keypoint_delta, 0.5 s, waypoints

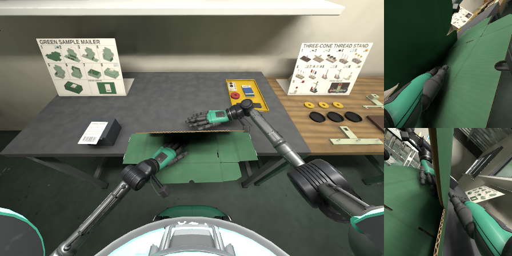R 66 525 380, -41 91 -2, -91 -41 -3, 27, tips 55 105 72, 27 141 100, 5 153 102, -17 142 101, -39 118 91. L -80 564 234, 15 96 23, -55 28 -79, 30, tips 55 -103 75, 27 -144 96, 1 -154 101, -18 -145 98, -39 -121 88. Base. Head 0 47. Camera 1305, 0 80 60, 100 0 0

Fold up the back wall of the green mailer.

R502523460502499539494496530t506497500i500502497m500500500r500503496l499505494 L501510504501497498486509476t500500500i500501501m500515515r504502503l500498497 B500500500 E500500
